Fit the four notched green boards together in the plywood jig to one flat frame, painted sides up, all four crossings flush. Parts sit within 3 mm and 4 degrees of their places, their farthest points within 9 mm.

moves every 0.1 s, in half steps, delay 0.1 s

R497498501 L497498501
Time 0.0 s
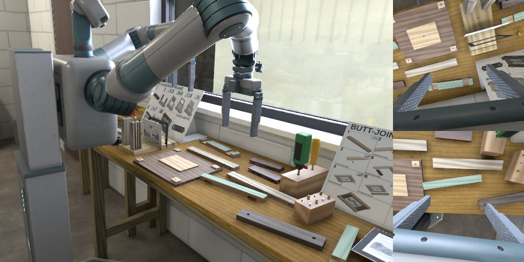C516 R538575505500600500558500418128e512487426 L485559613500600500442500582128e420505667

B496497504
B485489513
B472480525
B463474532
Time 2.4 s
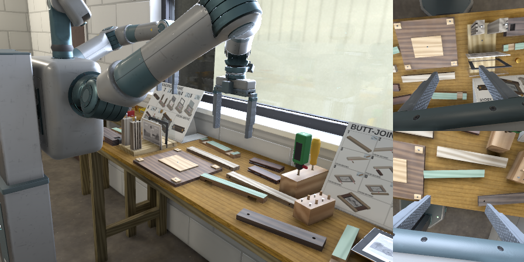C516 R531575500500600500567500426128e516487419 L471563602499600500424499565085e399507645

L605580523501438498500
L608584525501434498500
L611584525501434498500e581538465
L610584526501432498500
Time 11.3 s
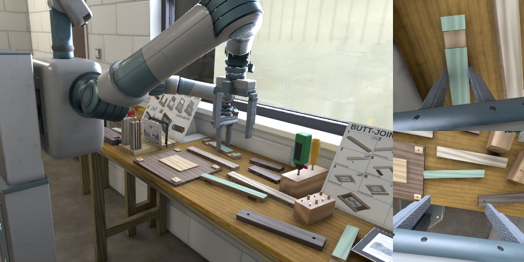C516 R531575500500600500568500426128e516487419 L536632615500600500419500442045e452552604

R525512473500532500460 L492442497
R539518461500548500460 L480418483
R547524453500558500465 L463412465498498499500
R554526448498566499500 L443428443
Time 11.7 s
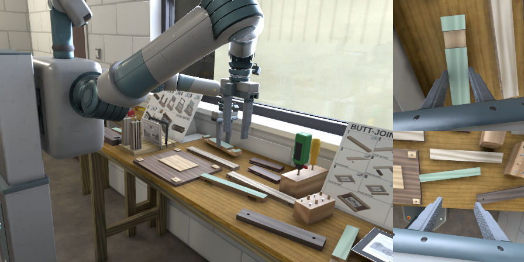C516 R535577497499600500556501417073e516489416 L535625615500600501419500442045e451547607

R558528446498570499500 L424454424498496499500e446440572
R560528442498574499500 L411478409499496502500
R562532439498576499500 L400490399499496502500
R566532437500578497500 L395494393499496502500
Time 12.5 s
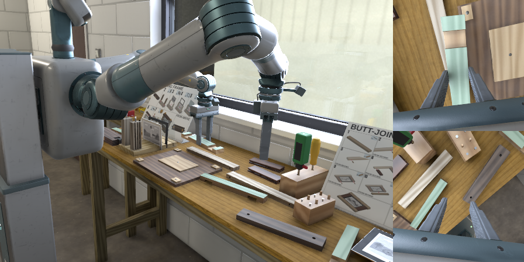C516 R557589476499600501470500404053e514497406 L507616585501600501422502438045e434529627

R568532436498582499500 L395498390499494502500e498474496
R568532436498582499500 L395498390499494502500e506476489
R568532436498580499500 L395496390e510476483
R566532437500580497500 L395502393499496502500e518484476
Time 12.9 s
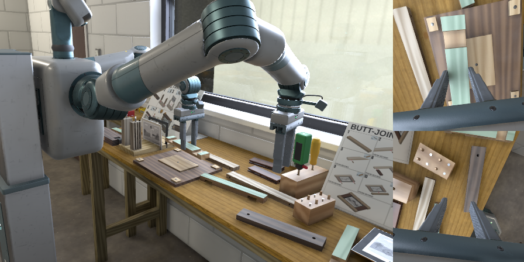C516 R568594467499600500435500424053e515498406 L493615569501600501424501436045e434526627

R566534437500580497500 L400512396499496502500e524492471
R568532436500580497500 L415524413499496502500e528502469
R568532436498582499500 L439536438
R568532436498582499500 L463536465
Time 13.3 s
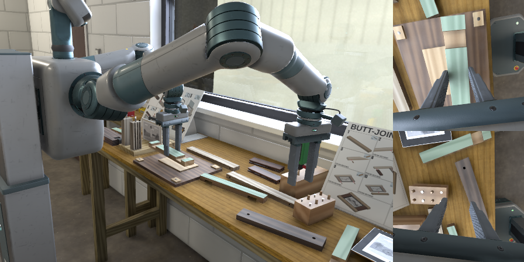C516 R579599457499600500408500461053e517501407 L477617553500600501425501434045e437523622

R568532438498580499500 L482526484
R568532438500580497500
R566532437500580497500
R565534436500580497500
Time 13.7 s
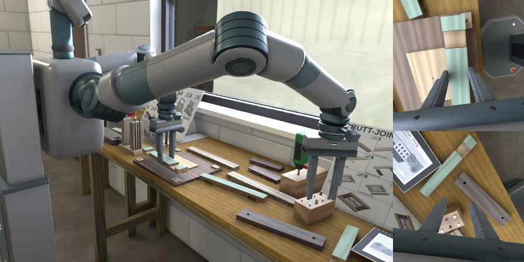C516 R592606445499600500401499512053e522506411 L473622548500600501425500433045e439526621

R564536438498578499500
R555542446498566499500
R540546463498548499500 L497498500
R522540477500530497500
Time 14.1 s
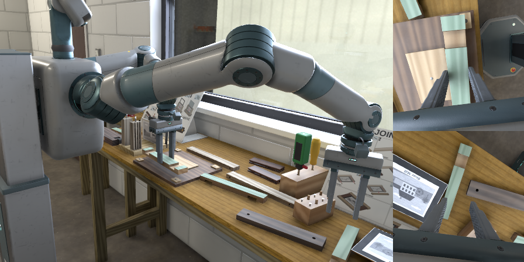C516 R602612437499600500413499549053e526510414 L473622548500600501425500433045e439526621

R510524487
hold
hold
hold
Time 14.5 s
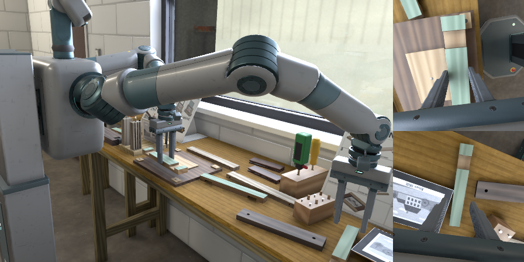C516 R605617433500600500420500560053e529514416 L473622548500600501425500433045e439526621

hold
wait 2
R494494501 L500498500
R493494502
hold
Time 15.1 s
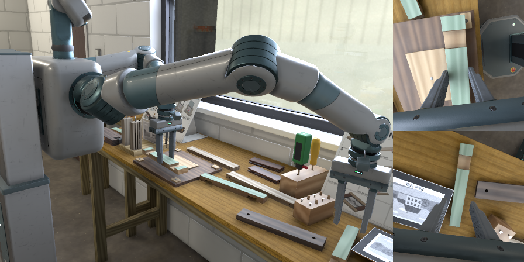C516 R605617434500600500420500560053e528514416 L473622548500600501425500433045e439526620

R494494501
hold
R496496499
hold
R496502499 L497502500500498500500
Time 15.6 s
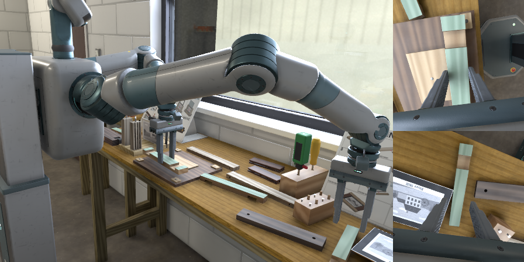C516 R605617434500600500420500560053e528514416 L473622548500600501425500433045e439526620

R497520500 L500514500498492499500
R497540500 L500526500498488499500
R498558499 L500528500
R498564499 L499526502500494500500
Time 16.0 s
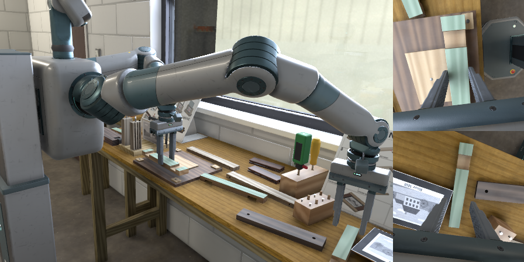C516 R605621434500600500420500560053e530517417 L473625548500600500428500430045e440529621

R497558498 L499522502
R496542499 L497518500
R494522501
R496508502
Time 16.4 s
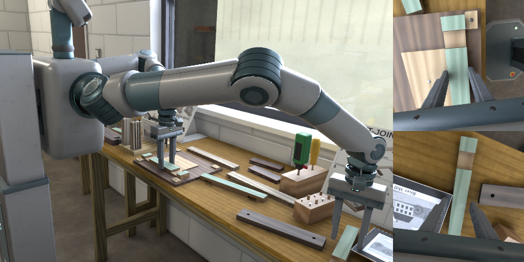C516 R605630433500600500420500560053e531521418 L473629548500600500429500429045e440531621

L498504499
R496508502502500501460
R496508502502500501460
R492508504502500504461
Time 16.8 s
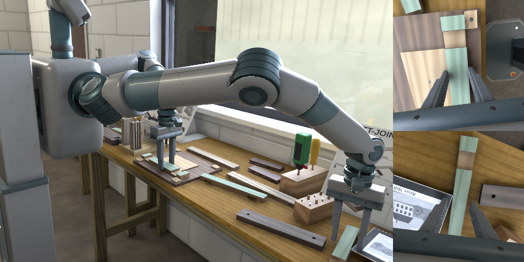C516 R605630434501600499420501560032e532520418 L473629548500600500429500429045e441531620

hold
hold
hold
R494486501 L498502499500500500519
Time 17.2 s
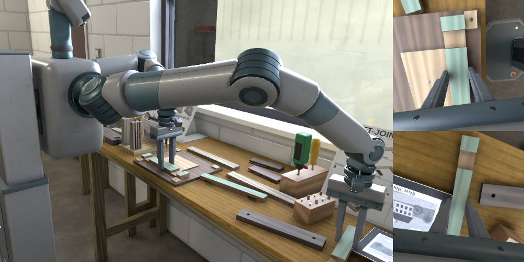C516 R605630434501600499420501560032e532521418 L473629548500600500429500429045e441531620

R494460501
R494424501 L498498499
R494390501 L494488501
R493374500 L494468501
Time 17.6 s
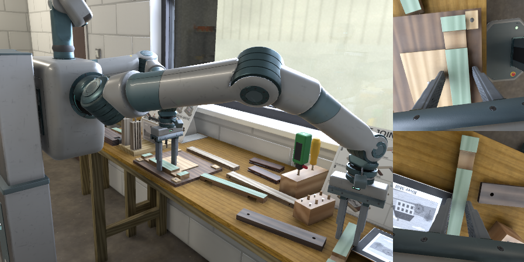C516 R605626434499600500420499559032e531519417 L474629548500600500429500429064e441531620

R496370499 L496442502
R496376499 L499412502
R497386498 L499390502
R496406499 L498374499e477416498
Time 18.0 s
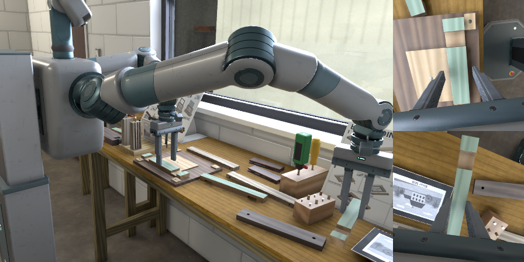C516 R605604434500600500420500559032e525507415 L474619548500600500429500429064e438523621

R494428498 L496368499
R494456498 L497364498
L496366499
L497370500
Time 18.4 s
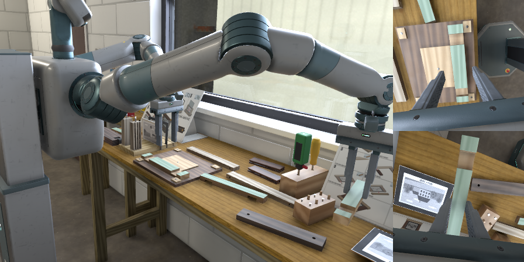C516 R605593433500600500420500559032e524504415 L473598548500600500429500429064e433509621

L497380500
L497400500
L496424499
L496454499
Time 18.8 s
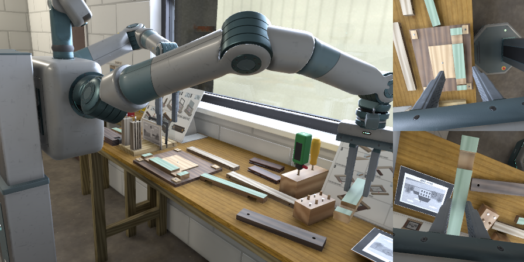C516 R605592433499600500420500559032e524503415 L474579548500600500429500429064e429500620

hold
hold
hold
hold
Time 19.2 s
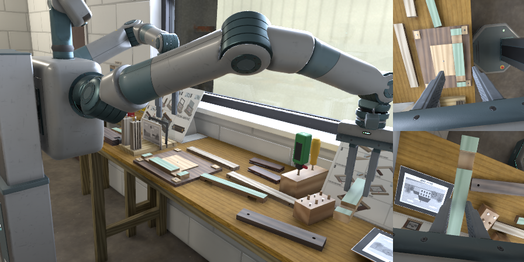C516 R605593433500600500420500559032e524503415 L473575548500600500429500429064e428499620

B500503500
B500512500
B500526500
B499539500
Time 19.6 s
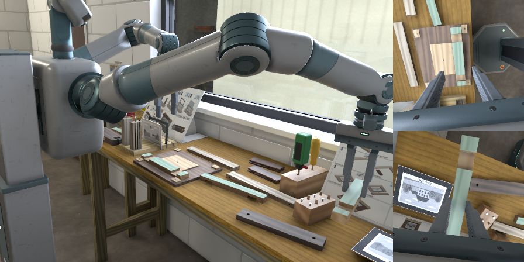C516 R602594436499600501420499560032e520503419 L471575551499600501429500429064e424499624

B499549500
R491490506 B499556500
B499560500
B499561500
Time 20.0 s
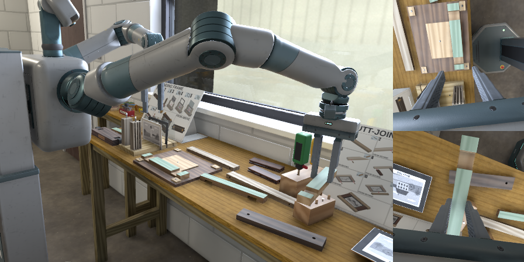C516 R584592455500600500420500559032e504503436 L453575570500600500429500429064e408499641

B499559500
B499554500
B499546500
B499535500
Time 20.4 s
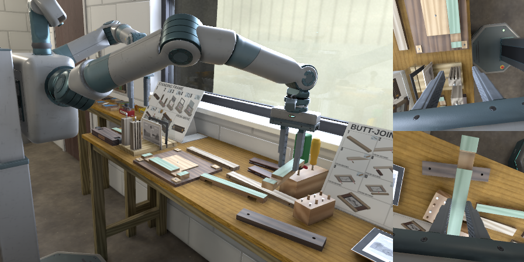C516 R570592471500600500420500559032e491504450 L438575586500600500429500429064e395499655

B499523500
hold
hold
hold
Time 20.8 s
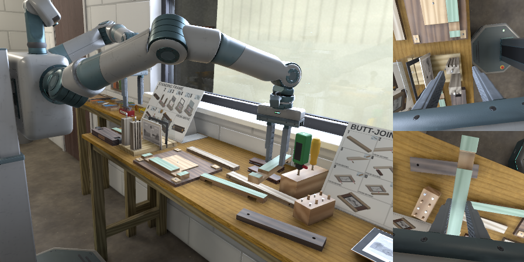C516 R564592477500600500420500559032e483504458 L433575591500600500429500429064e388499662

hold
hold
hold
hold
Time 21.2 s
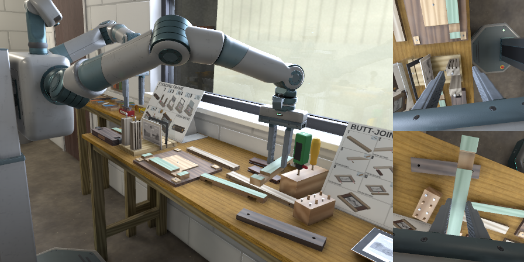C516 R564593476500600500420500560032e483503458 L433575591500600500429500429064e388499662

hold
hold
hold
hold
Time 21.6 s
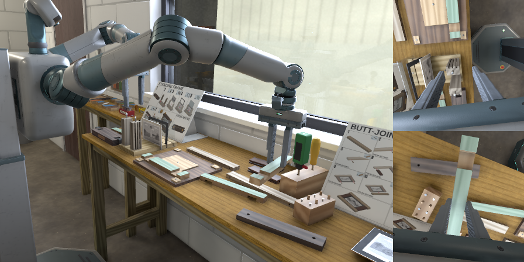C516 R564593476499600500420499560032e483504458 L433575591500600500429500429064e388499662

hold
R483500513500484500500 L492474507
R469506525500468500500 L490454517500500500489
R452510542500448500500 L477456548
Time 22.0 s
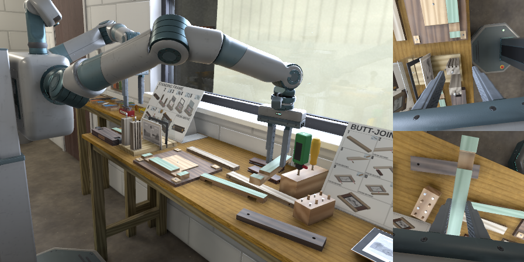C516 R563593478499600500416500554032e482503457 L433572592500600500429500429058e386498663

R439512552500434500500 L463476580
R433512560500424500500 L453502604
R431514563500420500500 L450522618
R429516562500418500500 L448536621e414540583
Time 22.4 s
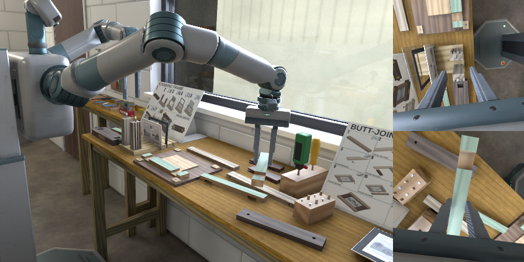C516 R553596487500600499401500516032e479502453 L426571607500600500429500429053e375500675

R429518562502418501500 L449540619
R429518562502420501500 L448540618
R429518562502420501500 L448540618
R429516562500420500500 L446542620
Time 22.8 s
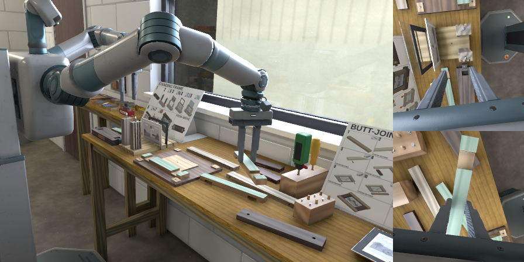C516 R543599496500600500403500476032e477503450 L420577624500600500429500429053e363505685

R428516564500418500500 L446542620e398550557
R431516563502418501500 L446546620e396548550
R431518563502418501500 L449550616
R431518563502420501500 L451560610
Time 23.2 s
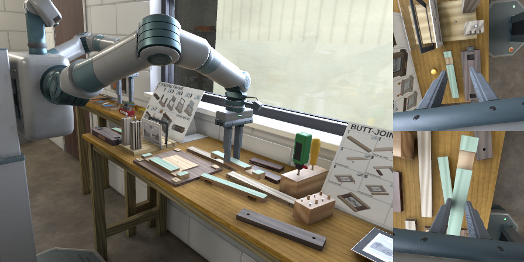C516 R531603508500600500428500430032e477505448 L410585646500600500429500429053e342516696

R429518562503420500500 L454572603
R429516562503420500500 L458586594
R429516562502420501500e517498525 L463598580e437564521
R429518562500420500500 L472606561e455564517
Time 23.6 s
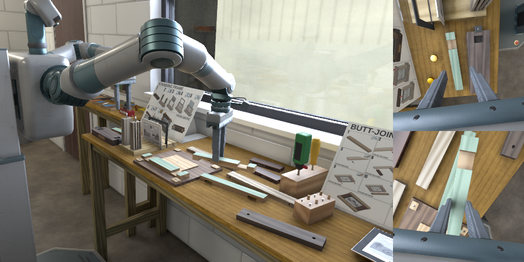C516 R520606518500600501467501406032e479506450 L404598662500600500429500429053e329526701

R431518563500418500500 L478608543e474560511
R431518563502418501500 L487594525e490552507
R429518562502418501500 L492572511e496538505
R429518562502420501500 L495542504
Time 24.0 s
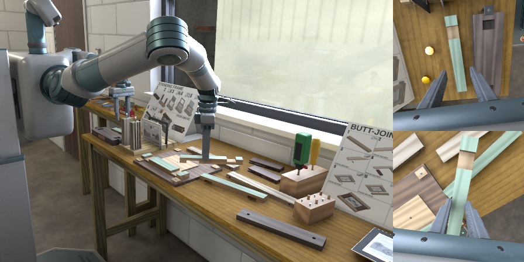C516 R509609528500600500513500401032e483504456 L402615667499600500429500429053e325535703

R430518561503420500500
R432526562502422501500
R437536555502428501500
R452546542502446501500
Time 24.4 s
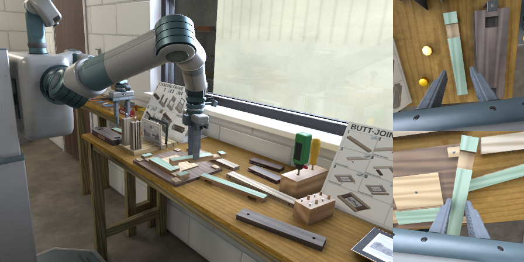C516 R499613537500600500550501414032e486503463 L401617667500600500429500429053e325536703

R468548526502466501500
R483534513
hold
L498498499
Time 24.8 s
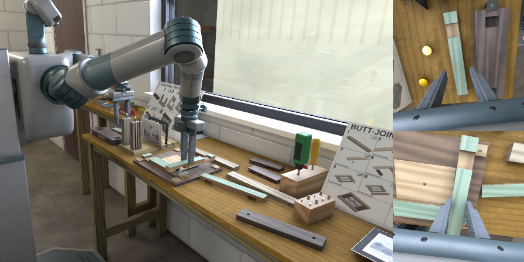C516 R495620542499600501566501425032e490504471 L401617667500600500429500429053e325536703

hold
R498498499501500498500
hold
hold
hold
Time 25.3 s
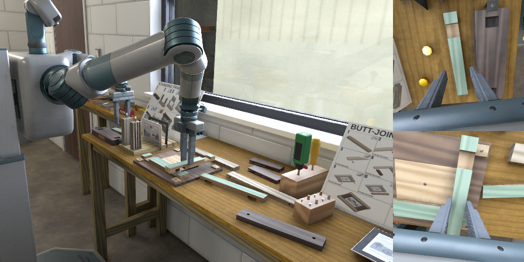C516 R494621542499600501567501425032e490505471 L401617667500600500429500429053e325536703

R498510499498498499500 L498518499
R498520499500496497500 L498538499
R500526500 L498558499
R500522500 L500566500
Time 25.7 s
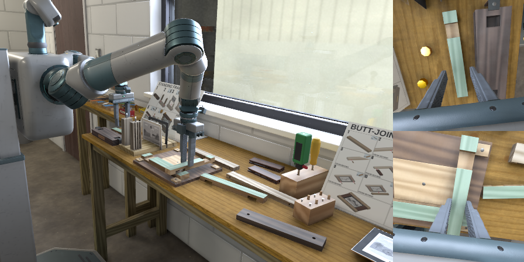C516 R495623542500600501568501426032e491505473 L401622667500600500429500429053e326539703

R498520499 L500560497
R498518499 L498546499
R498520499 L498528499
R498524499 L498514499498500499460
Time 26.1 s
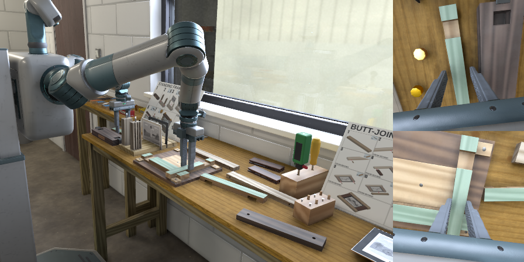C516 R495627542500600501568501427032e492507474 L402630667500600500429500429053e327544703

R498528499 L498504499498500499460
R498538499 L497502500500500500462
hold
R497538498 L502502501
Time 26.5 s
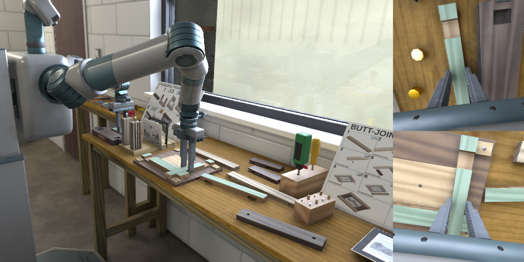C516 R495627542500600501567500426032e493507475 L401631667500600500429500430032e327545703

R497538498500498500500
hold
hold
R497520498 L503474500
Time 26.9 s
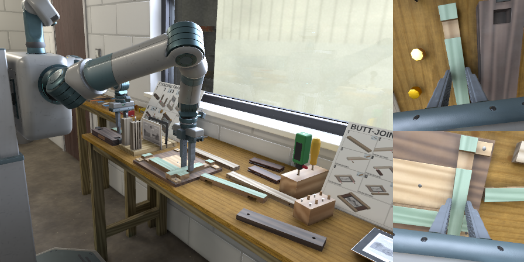C516 R495627542501600500567500426032e493507475 L401631667500600500429500430032e327545703

R497506498 L503444500e496464499
R497502498 L503402500e491442498
R497500498500498503519 L500376497e487430498
L497360498e489426494
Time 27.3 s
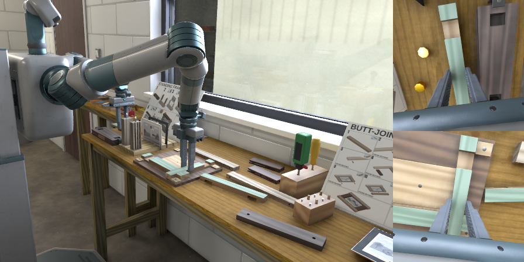C516 R495627542501600500568500426035e492507475 L402622668500600500429500429032e326541703

R497492498 L497354498e490426493
R498466499 L498354496500498500500e492426491
R504444495501506498500 L500356493500496500500e500426487
R526440482500526500500 L507358483500492500500e512426484
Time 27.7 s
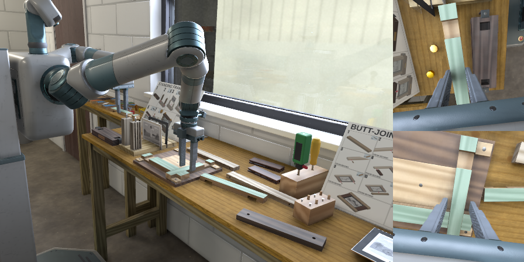C516 R495624542500600501568500426051e491505473 L402596667500600500430500429032e324525702

R548450466500550500500 L517364470500486500500e527426480
R567466453500568500503 L534376448500476500500e551424475
R576476447500576500500 L546396427500466500500e574424467
R579482447500580500500 L561422408500458500500e593430462
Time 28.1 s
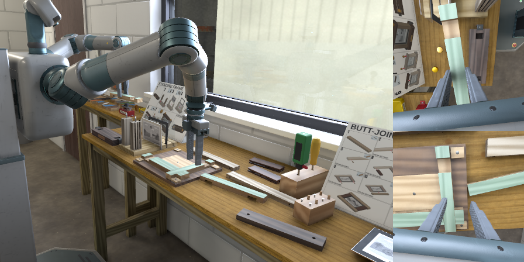C516 R505617535500600501540501408054e487505464 L407575660500600500439500421032e330512698

R580484445500580500500 L568450394500452500500e605438456
R579486447498580499500 L574474386500446500500e614446450
R579486447498580499500 L575492381498444499500e615454446
R579486447497580500500 L576504380498442499500e618460438
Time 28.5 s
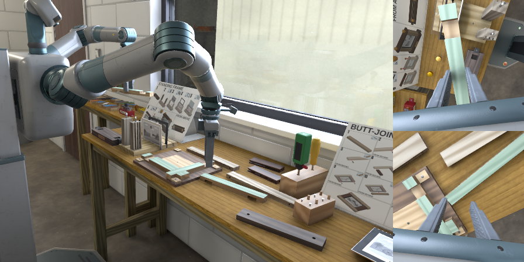C516 R516615528500600501501501400054e485507459 L417569645499600501460500408032e343504692

R579486447498580499500 L577508383498444499500e617466432
R576488447498578499500 L577510383498444499500e615470426
R571494451500572500500 L577510383500444497500
R554510460500556500500 L576510380500442497500
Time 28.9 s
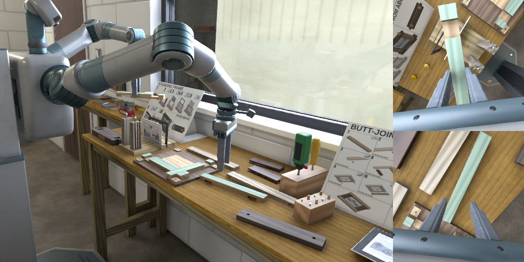C516 R530613519500600500457500410054e485507457 L430570625499600500491500400032e363498681

R536522475500538500500 L576510380500442497500
R518522486500522497500 L576512380498442499500
L575514381498444499500
L574522383500444497500
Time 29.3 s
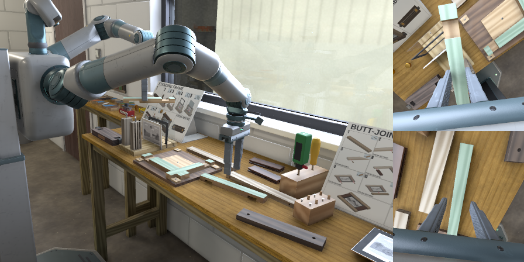C516 R536617515500600500438500422054e486509458 L445573603499600500528500404032e384493662

L572532386500446497500e588496388
L568552394501450498500e584512393
L563572405501454498500e580528402
L551596421500462497500e574546420
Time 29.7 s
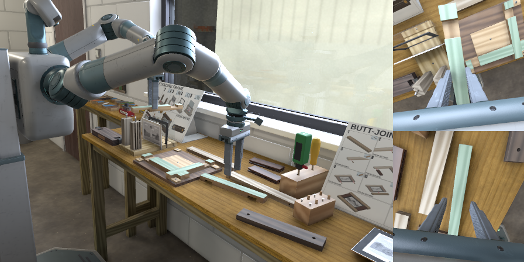C516 R536617514500600500438500422054e486509458 L457580585499600501555501416032e398494644

L540614440500470497500
L524628461498480499500
L512634477498488499500
L503634490
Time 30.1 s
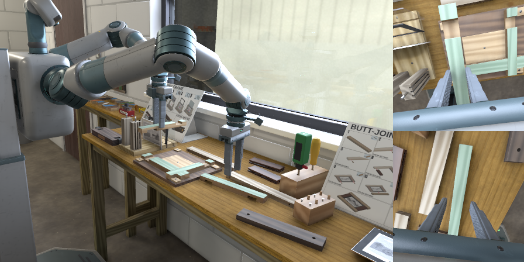C516 R536617515500600500438500422054e486509458 L462598577499600500566501425032e406501637

L498628496
L497606498
L496580499
L497546500
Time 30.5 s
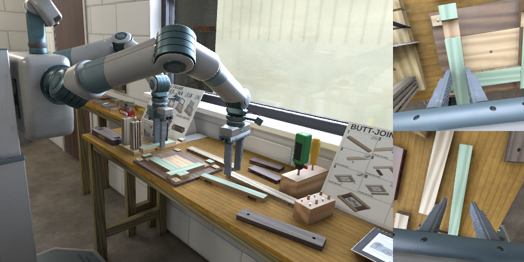C516 R536617515500600500438500422054e486509458 L463618576499600500567500425032e412512635

hold
hold
hold
hold
R497516500 L498508499501500498500
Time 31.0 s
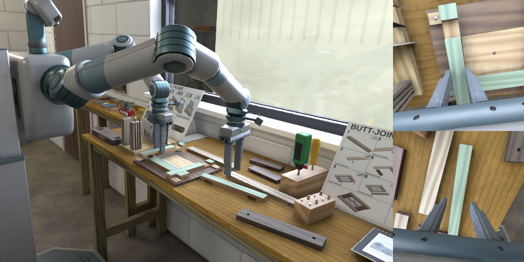C516 R536617515500600500438500422054e486509458 L463622577500600500567500425032e413516634

R499536502 L498520499
R500556500 L498524499
R500566500 L500522500
R498560499 L499520502
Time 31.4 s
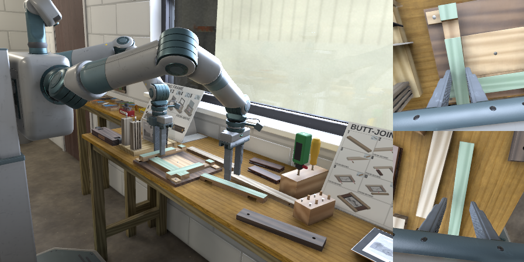C516 R537623515500600500438500422054e487511460 L463625576500600500567500425032e414517634

R497546500 L497518500e505526504
R497526500 L497520500e506538509
R497512500500500500460 L497524500e507542508
R497502500500500500460 L497528500e506538505
